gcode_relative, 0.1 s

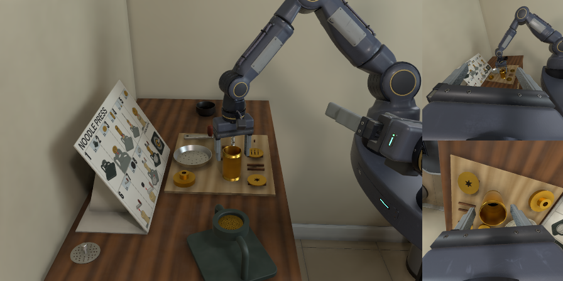R 499 -247 93, -1 0 -100, 99 16 0, 80. L 391 256 458, 27 -96 -7, -92 -24 -31, 110. Base. Camera 689 776 731, -11 -86 -50, -99 12 0

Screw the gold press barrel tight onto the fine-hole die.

T1 G91 G1 X-0.9 Y-0.3 Z-3.0
